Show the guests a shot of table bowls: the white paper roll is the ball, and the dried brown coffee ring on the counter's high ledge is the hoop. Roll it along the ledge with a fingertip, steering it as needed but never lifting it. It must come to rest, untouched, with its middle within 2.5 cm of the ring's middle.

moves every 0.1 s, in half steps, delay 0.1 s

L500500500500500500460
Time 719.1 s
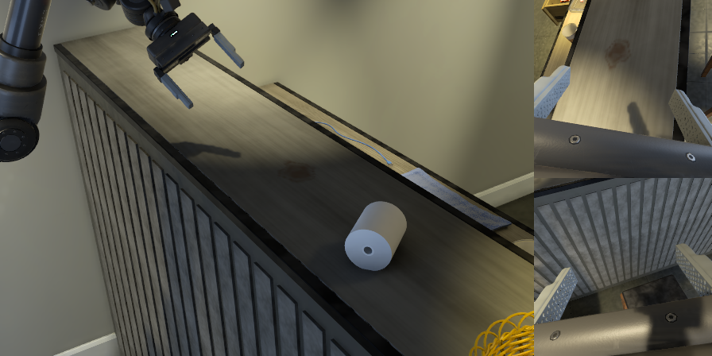C528 R346613447586547519528486405110e235611415 L469625570562561450422542453110e413546559

L504500491499498502460e492496492
L508498477497494505460e480492481
L518496453495490505460e467488466
L525494428495488505460e470492440
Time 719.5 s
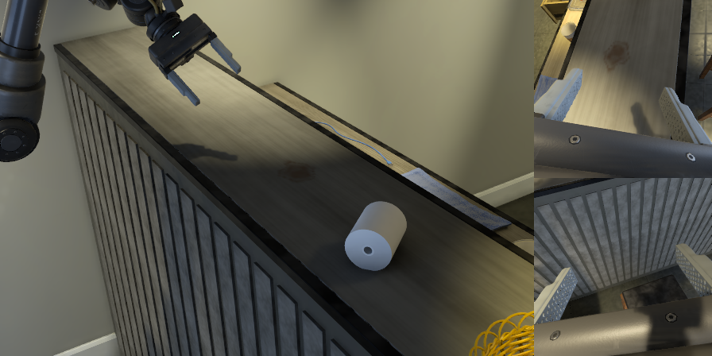C528 R346613447586547519528486405110e235611415 L471625566562561452423539450071e409545555

L533494410496488507460e472496423
L538494400496488507460e478504408
L541494395494486508460e487516396
L540496393494484508472e494528383
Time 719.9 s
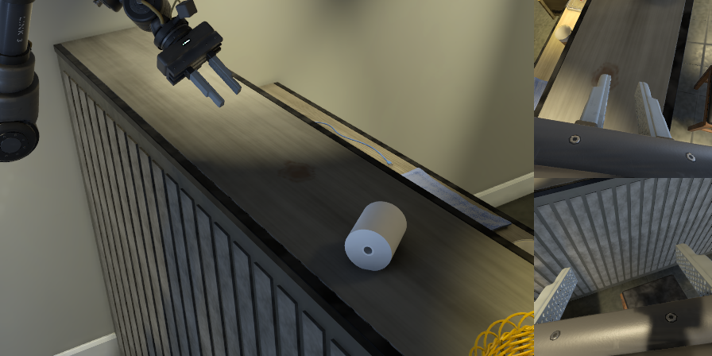C528 R346613447586547519528486405110e235611415 L478623547563563455426533442014e405546537

L540498393492484508500e495538381
L540500393492484508500e493544388
L540502393493484510500e489550395
L541502395493484510500e487552402
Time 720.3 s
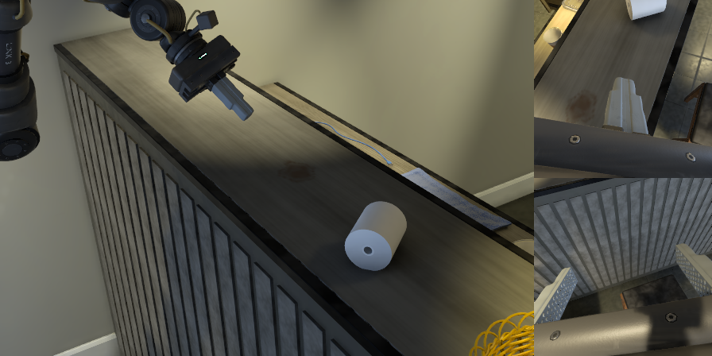C528 R346613447586547519528486405110e235611415 L487623525563565459431525432000e404554514

L541504395493484510500e485552411
L539504395492482508500e484552421
L539506395492482508500
L540508397492482508500
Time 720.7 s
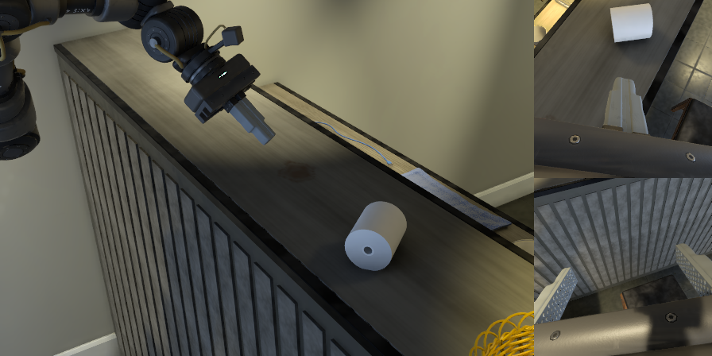C528 R346613447586547519528486405110e235611415 L495625503563568463438516423000e401565498

L541508397492484508500
L541510395492484508500
L541512397492486508500
L541512395494486508500e512534476
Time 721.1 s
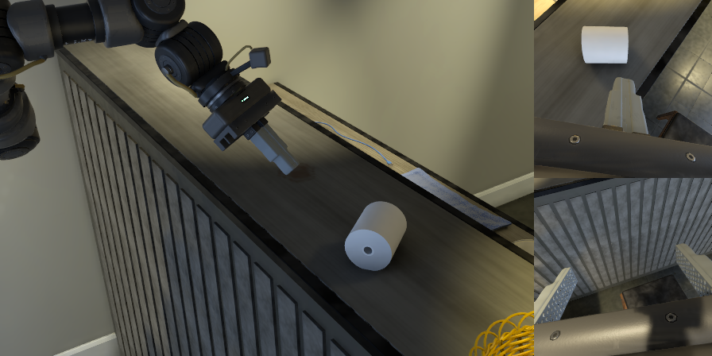C528 R346613447586547519528486405110e235611415 L503627482562571466446508417000e401574488

L538512400494486508500
L536512407493486506500
L531512427493488506500
L522508446493490506500
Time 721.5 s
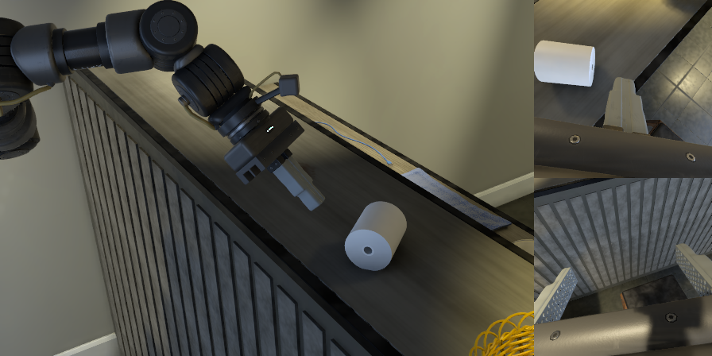C528 R346614446586547519528486405110e235611415 L510630463561573469453502412000e406580486

L515502471495492504500
hold
hold
hold
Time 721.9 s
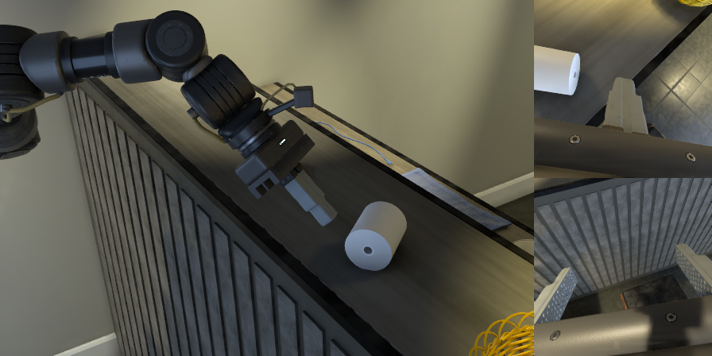C528 R346613447586547519528486405110e235611415 L512630459561573470456499410000e408581486

hold
L501518504
L502540508502498499500
L504570515
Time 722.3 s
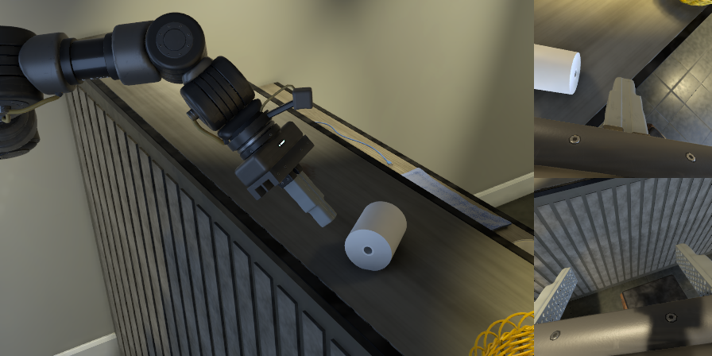C528 R346613447586547519528486405110e235611415 L512634460561573470457500410000e408583484

L506590521
L512590534
L516574543
L517540547501498502500
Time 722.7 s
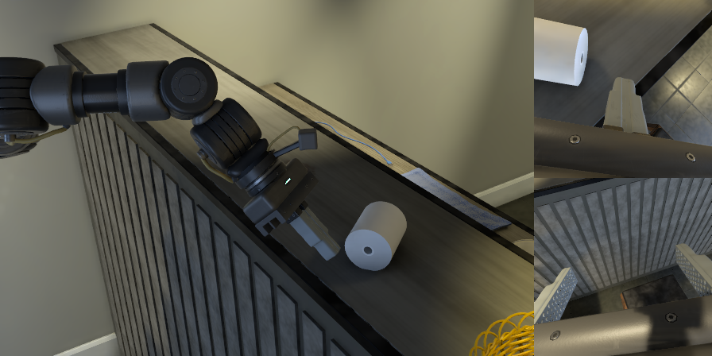C528 R346614446586547519528487405110e235611415 L514650466562573471457500410000e410591481

L514514544
L511498545500500500500
L505498548e515484517
L505498553
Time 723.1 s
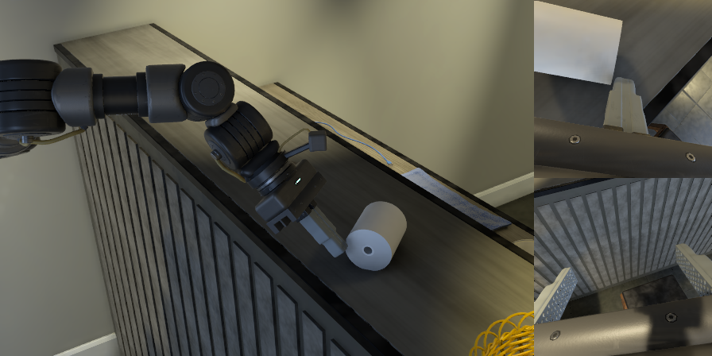C528 R346613447586547519528486405110e235611415 L516652475561573471457500410000e414590483

L508500552
L509500539
L508500527
hold
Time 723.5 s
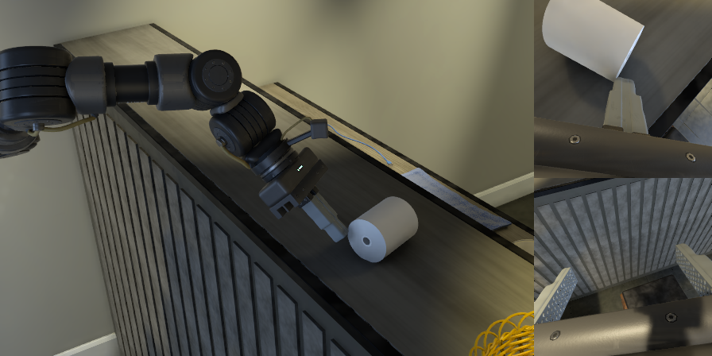C528 R346613447586547519528486405110e235611415 L518652483561573471457500410000e418589486

L501500504
hold
hold
hold
L502500506
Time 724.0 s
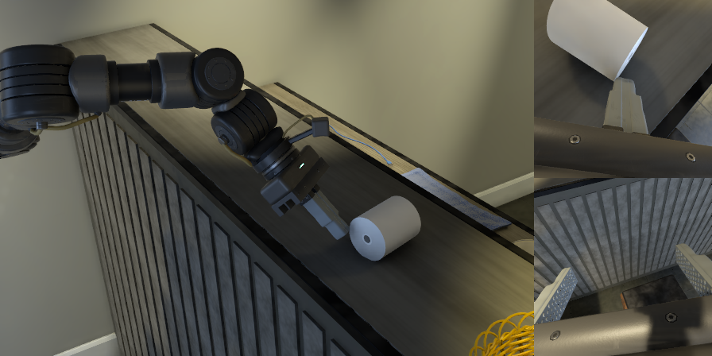C528 R346613447586547519528486405110e235611415 L518652484561573471457500410000e418589486

L505498511
L509498518
L513500523
L512502521
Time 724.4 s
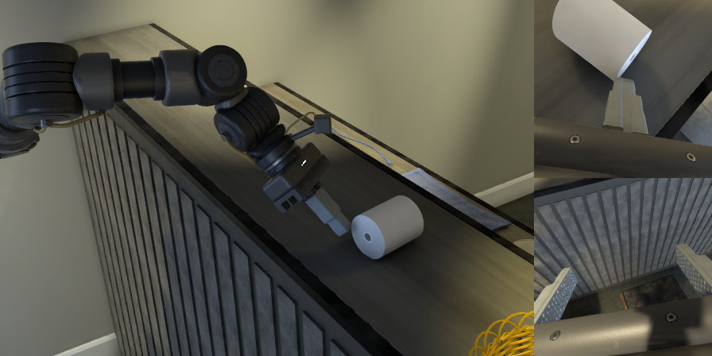C528 R346613446586547519528486405110e235611415 L520652487561573471457500410000e420588488

L509500516
L497492505
L488480493500498500500
L485456483
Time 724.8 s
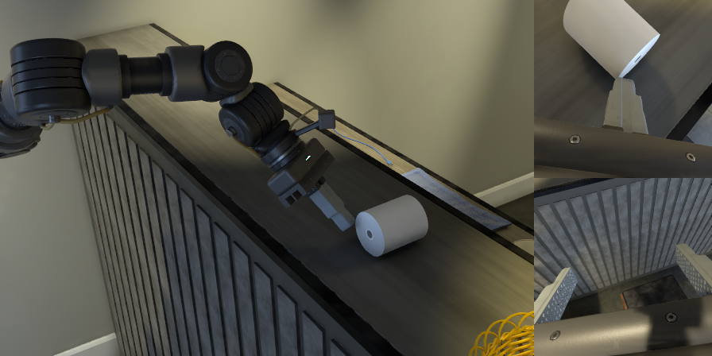C528 R346613447586547519528486405110e235611415 L520651488561574471458500409000e420587489

L489434476
L501424466500498500500
L515428456
L528446446500498500500
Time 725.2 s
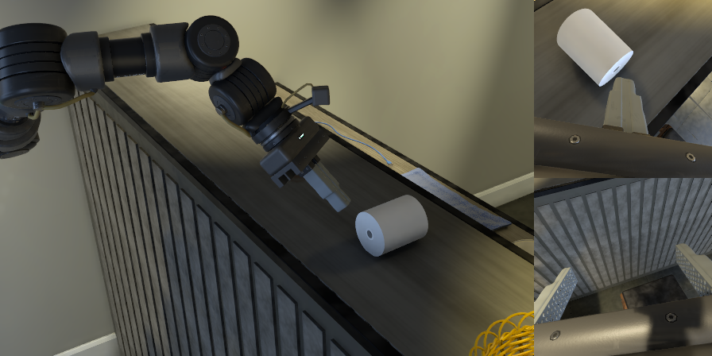C528 R345613447586547519528486405110e235611415 L519637482562573472459500409000e417582490

L536466442
L531484450
L521494465498498499500
L510500483
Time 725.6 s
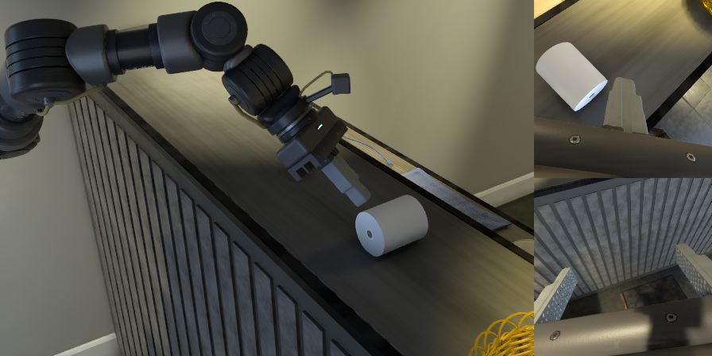C528 R346614446586547519528486405110e235611415 L526633472562574473460500408000e420583492

hold
hold
hold
L500500500
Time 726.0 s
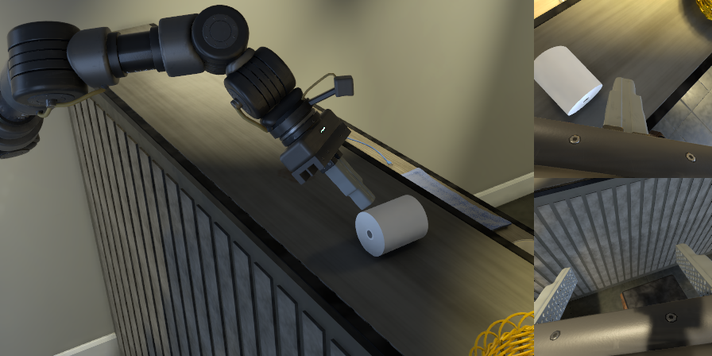C528 R346613447586547519528486405110e235611415 L526633471562573473460500408000e421583492

L510500499
L527500499500498500500
L552508500500496500500
L579526500500496500500
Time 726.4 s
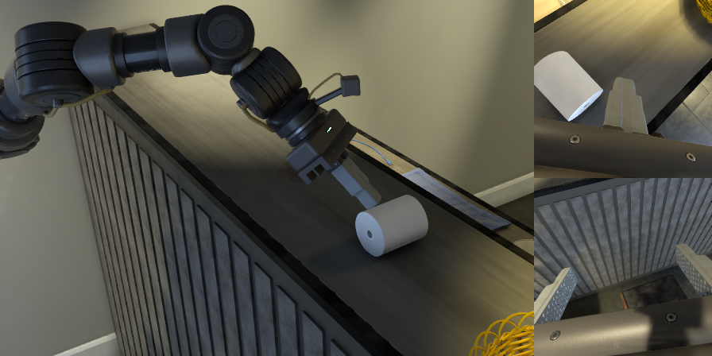C528 R345613447586547519528486405110e235611415 L531633471563573473461500408000e426585494

L579550509500496500500
L555572520500496500500
L517558532
L484518546
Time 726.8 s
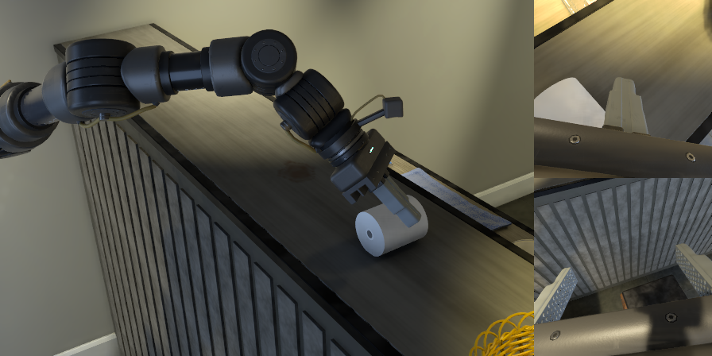C528 R347614447586547519528486405110e235611415 L543645474563574475464500407000e436593498

L451472578e456456490
L423444624e440426500
L401440636e431418505
L392450610501500504500e427430500
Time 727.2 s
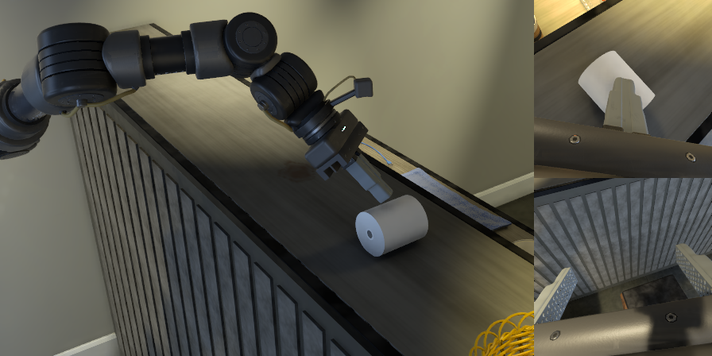C528 R346614446586547519528487405110e235611415 L529637495564573475464500407000e426582497

L391466564504500505500e426446490
L399480524504500507500
L414488504504500507500
L437494497504500507500
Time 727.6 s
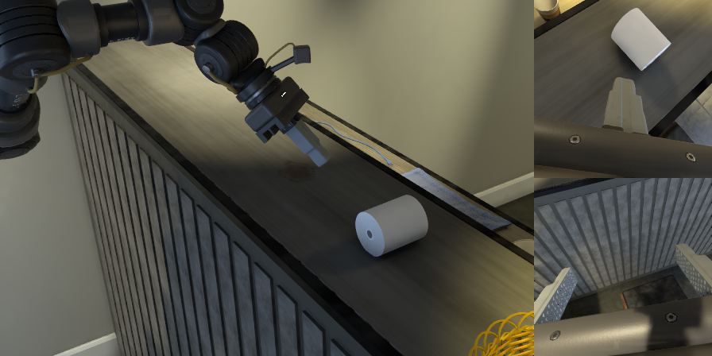C528 R346614446586547519528487405110e235611415 L509632503562575476464500407000e411573494

L464498498
L488500501
hold
hold
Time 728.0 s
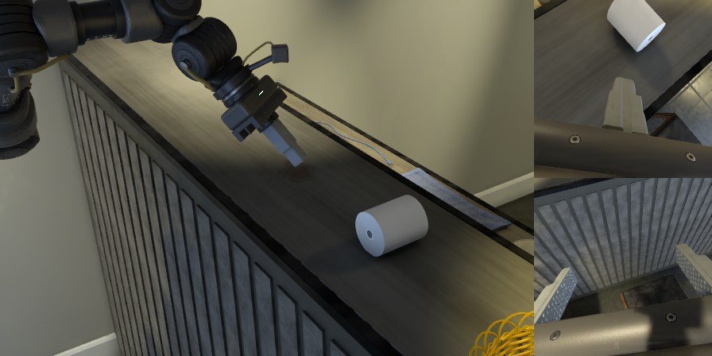C528 R346613447586547519528486405110e235611415 L505631503560576477464501407000e408572493

L499500498
hold
hold
hold
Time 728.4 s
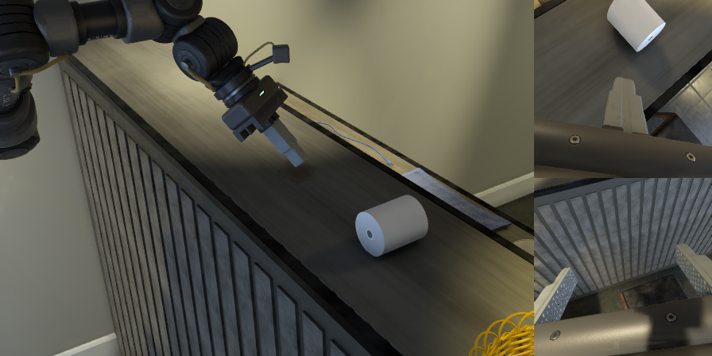C528 R346613447586547519528486405110e235611415 L504631503560577477464501407000e408572493

L500500500
hold
hold
L507498488
L519498472498500499500
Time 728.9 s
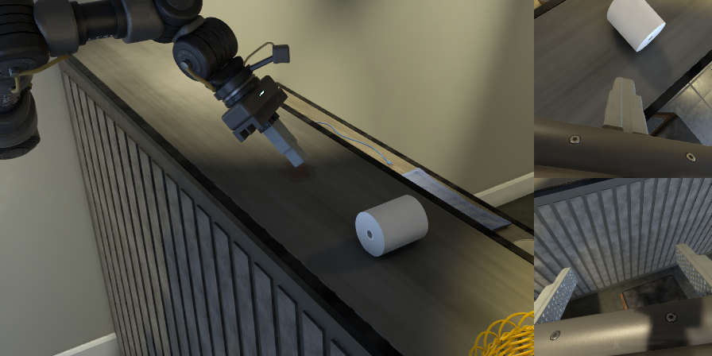C528 R346613447586547519528486405110e235611415 L504631503560577477464501407000e408573493

L538502450
L553506429499498496500
L561510414499498496500
L565510407
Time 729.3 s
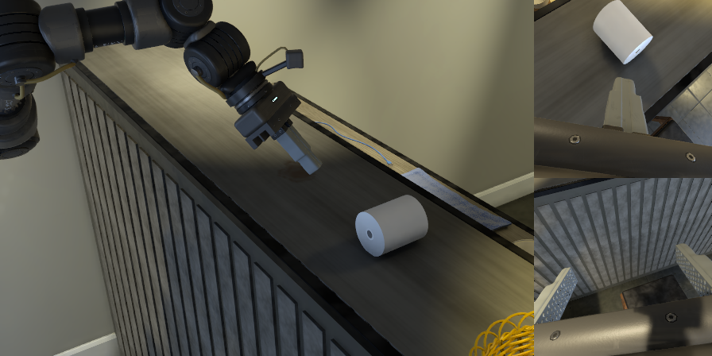C528 R346613447586547519528486405110e235611415 L512632492561576477464500407000e412578490

L562512410497500497500
L558514417496500495500
L545512439
L530508458
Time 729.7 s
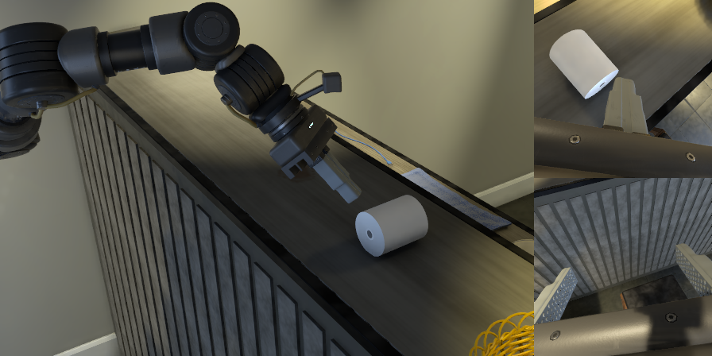C528 R346613447586547519528486405110e235611415 L524635474563574476464500407000e420585490

L513502480
L505500495499500498500
hold
hold
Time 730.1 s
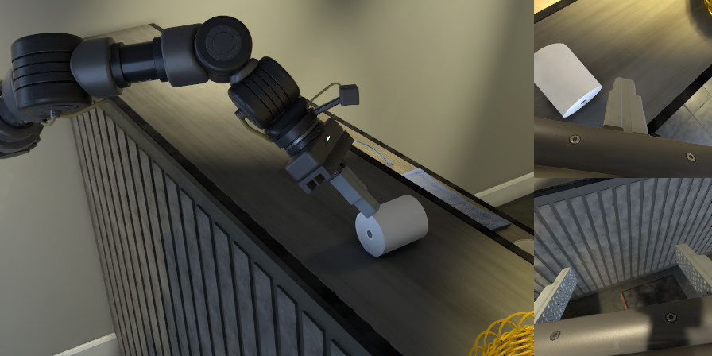C528 R346613447586547519528486405110e235611415 L527635470563573476465500406000e422586490

hold
L500500500
hold
hold
L501500502
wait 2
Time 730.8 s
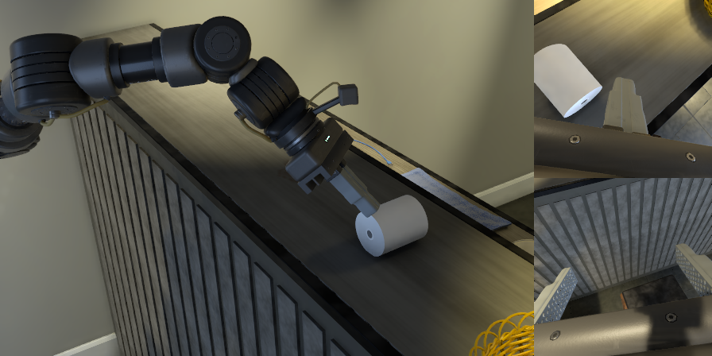C528 R346613447586547519528486405110e235611415 L527635471564573476465500406000e422587490

hold
L516498499
L535500500
L565514502
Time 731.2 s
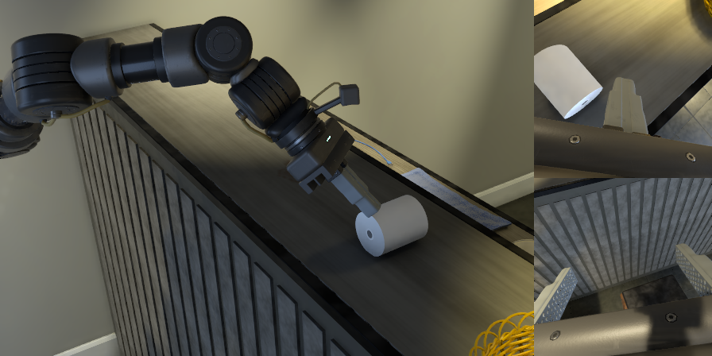C528 R346613446586547519528486405110e235611415 L529635470564573476465500406000e425587492

L581532506
L566558514499502498500
L537568527
L497540540
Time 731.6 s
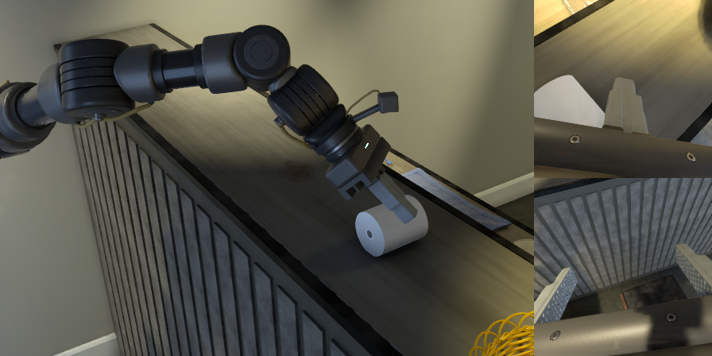C528 R346613447586547519528486405110e235611415 L543643473564573475464500407000e437595498

L467494559e472472489
L435458600e450438493
L411442635e440422502
L396446625501500502500
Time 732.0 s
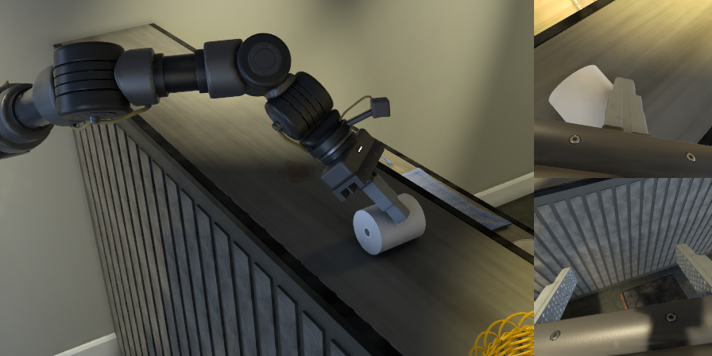C528 R346614446586547519528487405110e235611415 L535642488564572475464500407000e428586496

L391458585502500506500
L396474538502500508500
L405484510504500507500
L429492497504500507500
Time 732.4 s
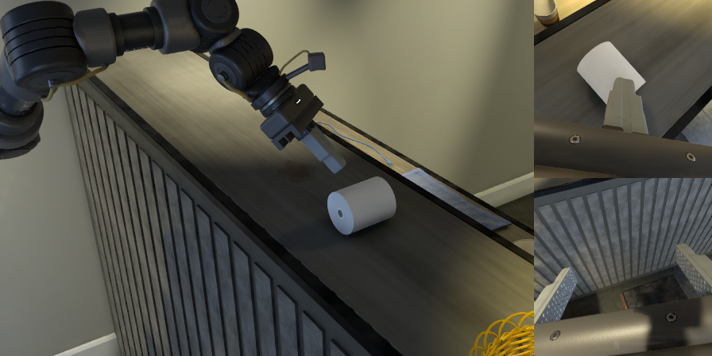C528 R346613447586547519528486405110e235611415 L514634503563574475464499407000e414576493

L451496497
L477500498
hold
L500502500501500502500
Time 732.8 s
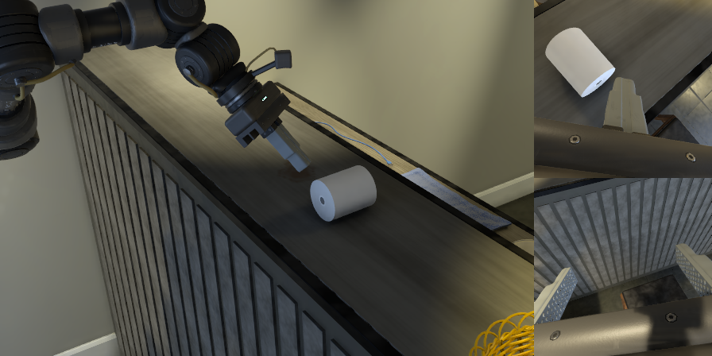C528 R346613447586547519528486405110e235611415 L505633502561576476464500407000e409575491

hold
hold
L500498500
hold
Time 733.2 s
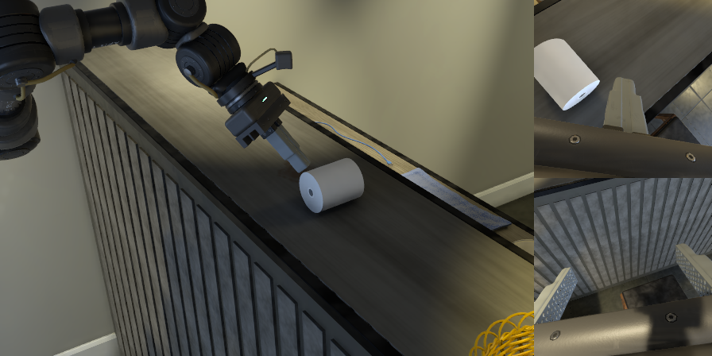C528 R346613446586547519528486405110e235611415 L505634502560576476464500407000e409575492

hold
hold
hold
hold
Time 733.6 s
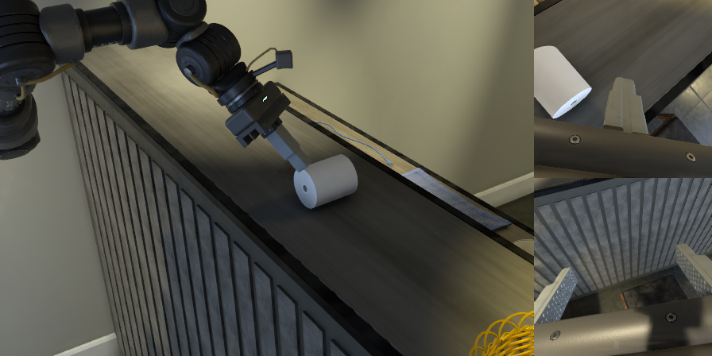C528 R346613447586547519528486405110e235611415 L506633502560576476464500407000e410575492

hold
L509500504500496500500
L525500507500490500500
L547506512501488502500
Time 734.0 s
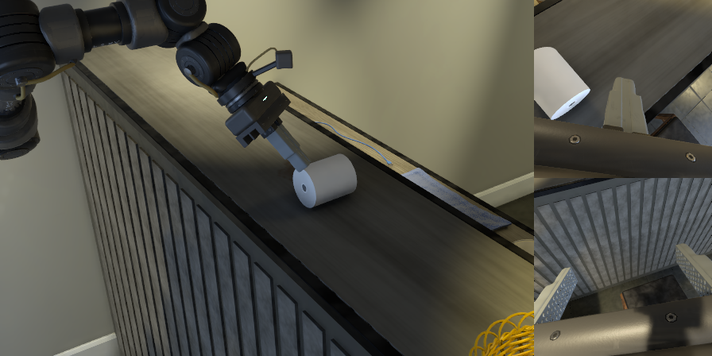C528 R346613447586547519528486405110e235611415 L507633503561576478465500406000e411576492

L561516516501486502500
L568536520500486500500
L561554524500486500500
L537562527500488500500e537534500
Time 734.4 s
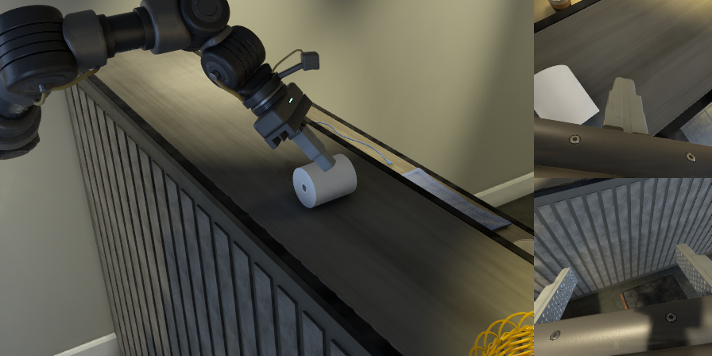C528 R346613447586547519528486405110e235611415 L519638506562577484475500403000e421582493

L511558532500490500500e521528494
L485528542e504506499
L468492557e494482510
L452464580500498500500e486456525
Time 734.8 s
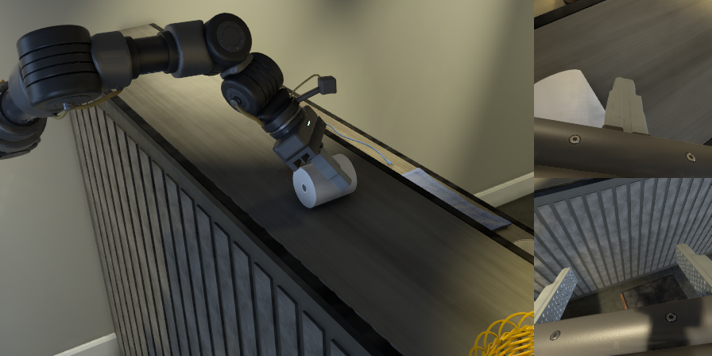C528 R346614446586547519528487405110e235611415 L520647513562577487480500402000e423583494

L441454592500498500500e482444532
L428452568
L417456532501500502500
L421464500501500504500
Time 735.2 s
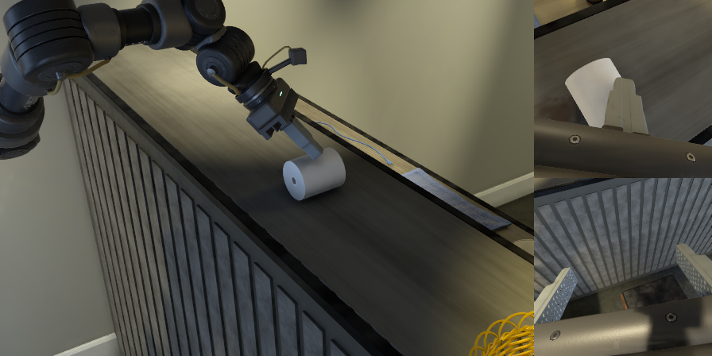C528 R346613447586547519528486405110e235611415 L508638528563577488481500402000e416573498

L434470486502500506500
L454480486
L471488492501500504500
hold
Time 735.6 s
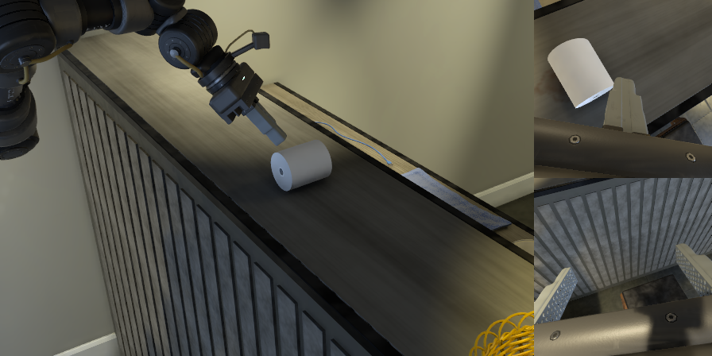C528 R345614446586547519528487405110e235611415 L496633526561578488481500402000e407570495

L496498499
hold
L499500498
hold
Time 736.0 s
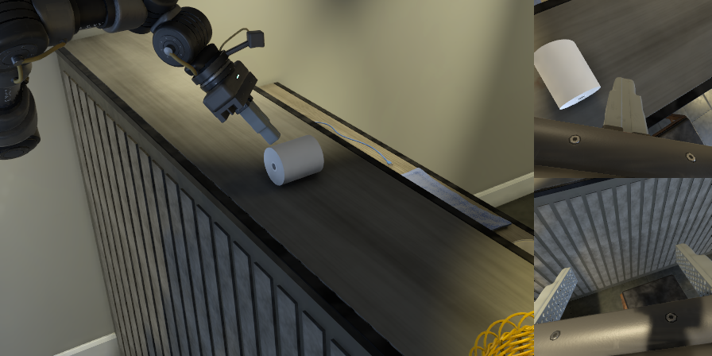C528 R346613447586547519528486405110e235611415 L495633526561579488481500402000e407570495

hold
hold
hold
L498498501500500500540
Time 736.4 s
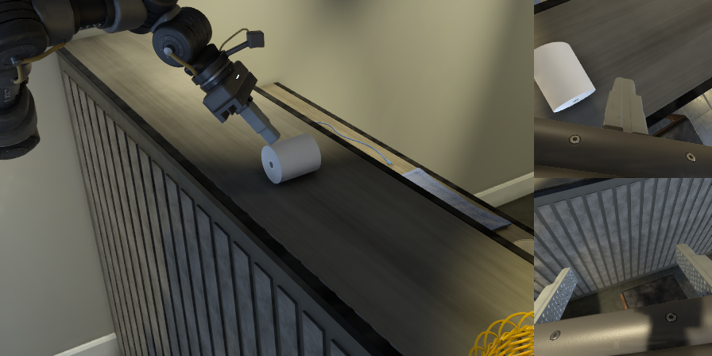C528 R346613447586547519528486405110e235611415 L495633526560579488481500402000e407570495

L490486503500500500540
L481472505500500500540
L463456510500500500540
L448446515500500500540
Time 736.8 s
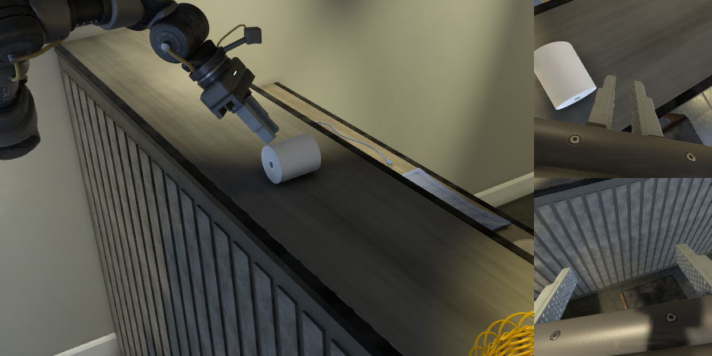C528 R346614446586547519528486405110e235611415 L492629527560579488481500402032e403567496

L434446517500502500540
L428454518500500500540
L440468517500500500540
L458480512501500502528
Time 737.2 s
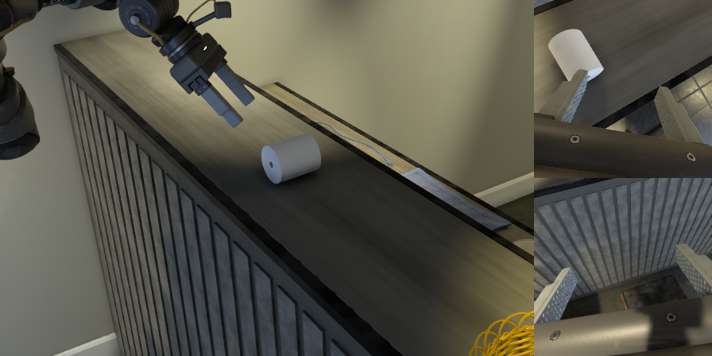C528 R346613447586547519528486405110e235611415 L479619530561578488481500402089e391561497

L479494506501500502500
Le487494506
hold
L501500502
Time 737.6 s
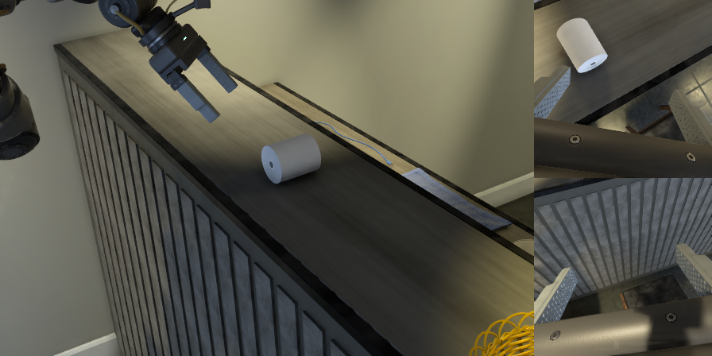C528 R346614447586547519528486405110e235611415 L475618531560579488481500402110e387560498

hold
hold
hold
hold
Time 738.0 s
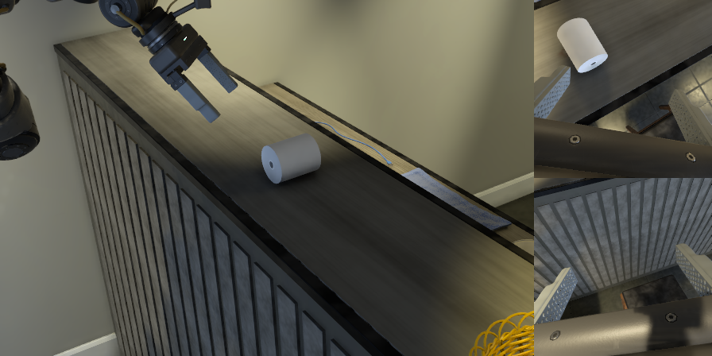C528 R346613447586547519528486405110e235611415 L475618531560579488481500402110e387560499

hold
hold
hold
hold
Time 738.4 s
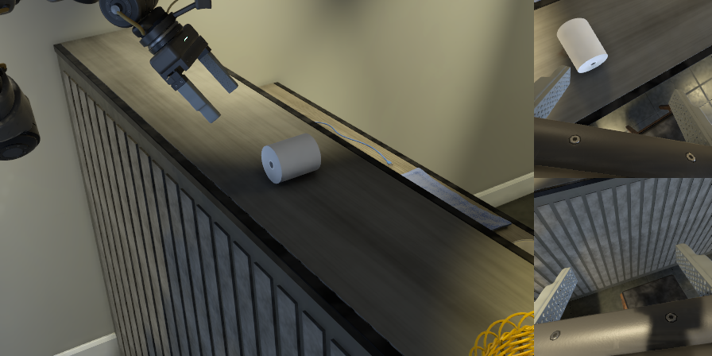C528 R346613447586547519528486405110e235611415 L475618531560579488481500402110e387560499

hold
hold
hold
hold
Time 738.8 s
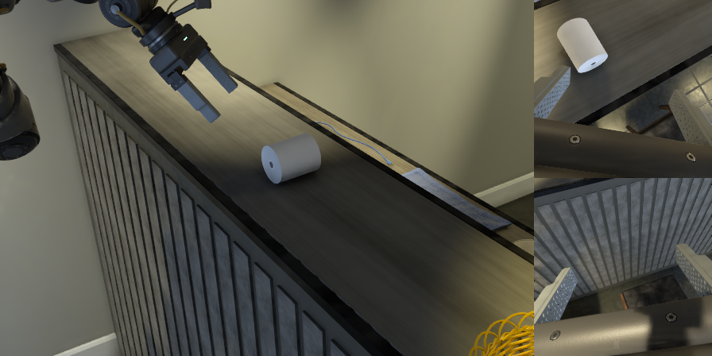C528 R346613447586547519528486405110e235611415 L475618531560579488481500402110e388560499

done
